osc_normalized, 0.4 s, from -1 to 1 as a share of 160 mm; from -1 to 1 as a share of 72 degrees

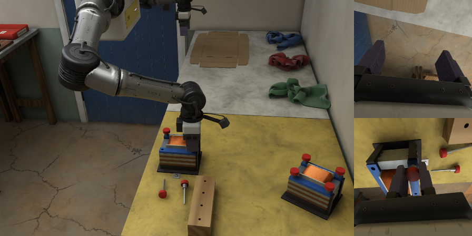R 387 -532 111, 0 0 -100, 7 -100 0, 23. L 263 364 179, 0 0 -100, 0 -100 0, 94. Base. Camera 488 -1437 793, -13 83 -54, 99 13 -4

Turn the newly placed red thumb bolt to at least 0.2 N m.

[0.000, -0.002, 0.000, 0.000, 0.000, -0.557, 1.00, 0.000, 0.000, 0.000, 0.000, 0.000, 0.000, -1.00, 0.000, 0.000, 0.000]
